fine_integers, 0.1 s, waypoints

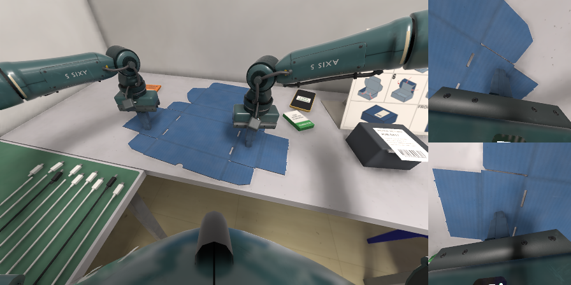R 461 -106 15, 0 1 -100, 3 100 1, 0. L 541 227 15, 0 0 -100, 3 100 0, 0. Base. Head 0 45. Camera 109 0 365, 71 0 -71, 0 -100 0
46123,-10596,1485,-505,-31367,-117,0,54122,22697,1491,481,31390,0,0,0,0,0,0,7859

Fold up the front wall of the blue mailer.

46572,-11766,787,-554,-31321,-80,23,51684,22060,1007,478,31450,1,38,20,36,3,50,7851
